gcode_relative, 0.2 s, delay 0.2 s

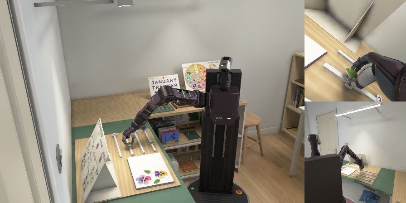R 261 -610 858, 6 0 -100, 37 -93 2, 22, tips 13 20 105, 20 55 105, 5 56 105, -8 34 53, -18 33 48. Base. Camera 1805 -191 1819, -91 -15 -39, -15 99 -3

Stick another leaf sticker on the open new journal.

G91 G1 X0.5 Y0.4 Z0.1 A0.0 B0.0 C0.0 S7.9
M100 (base) 12.5 5.5 5.2
